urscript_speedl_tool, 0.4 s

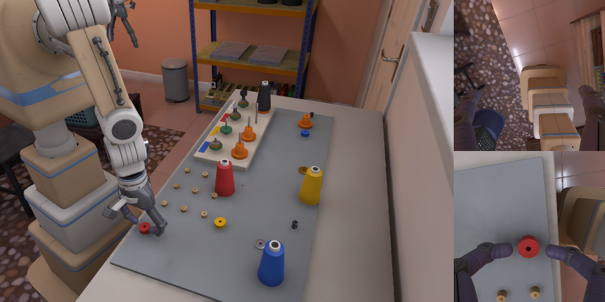R -196 599 494, 0 100 0, -86 0 51, 38, tips 0 -28 130, 0 27 131. L -426 423 1319, 0 100 0, 82 0 -58, 126, tips 0 75 146, 0 -74 147. Base. Camera 1480, 0 60 80, 100 0 0

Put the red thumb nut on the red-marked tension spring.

speedl(in_tool([-0.003, 0.000, 0.026, 0.00, 0.00, 0.00]), a=5) # right
rq_move(178) # right
set_thumb([0.000, 0.000, 0.000]) # right
set_index([0.000, 0.000, 0.000]) # right
speedl(in_tool([0.000, 0.001, 0.000, 0.00, 0.00, 0.00]), a=5) # left
rq_move(0) # left
set_thumb([0.000, 0.000, 0.000]) # left
set_index([0.000, 0.000, 0.000]) # left
set_base([0.000, 0.000, 0.000])
